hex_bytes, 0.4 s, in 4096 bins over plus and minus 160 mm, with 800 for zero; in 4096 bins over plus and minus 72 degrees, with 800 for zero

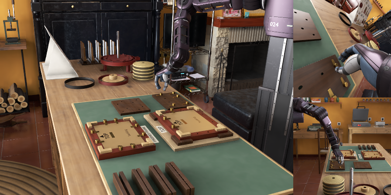R 85 502 1484, 0 100 -1, -77 1 64, 22, tips 13 22 105, 20 56 106, 6 57 106, -8 34 56, -18 33 50. Base. Camera 568, 1 35 94, 100 -2 0

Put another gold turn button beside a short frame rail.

7ED8168A77FE7F87FDB7E800800800800800800800800800800800800800800800800800800
